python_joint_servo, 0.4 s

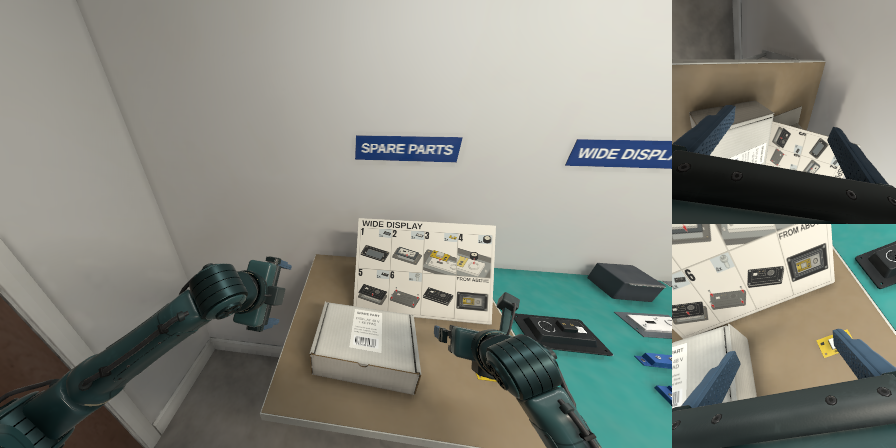R joints 11 22 -22 125 1 -87 34, 486 -208 152, 71 -7 -70, -10 -99 0, 110. L joints 27 44 -30 132 27 -88 -46, 477 209 220, 71 -6 -71, 70 -6 71, 110. Torso joints 451. Base. Camera 119 16 606, 87 15 -47, 17 -98 0
right.servo_j([0.194, 0.388, -0.376, 2.179, 0.020, -1.519, 0.599])
right.gripper.move(0.110)
left.servo_j([0.475, 0.761, -0.529, 2.296, 0.467, -1.540, -0.811])
left.gripper.move(0.110)
torso.move(0.451)
base.move(0.000, 0.000, 0.000)

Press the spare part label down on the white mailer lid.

finish()
